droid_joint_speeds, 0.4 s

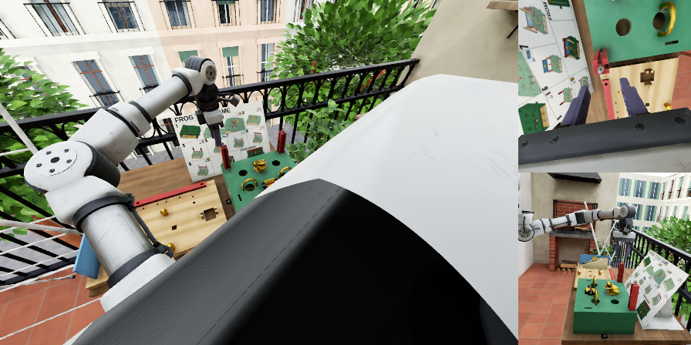R joints -10 104 82 83 77 99 32, 714 -305 261, 0 0 -100, -95 30 0, 46. Torso joints 607. Base. Camera 228 -56 638, 49 -47 -73, -69 -72 0

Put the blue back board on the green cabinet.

[-0.51, -0.04, -0.05, 0.27, 0.01, -0.03, -0.41, 0.61, -0.003, 0.000, 0.000, 0.000]
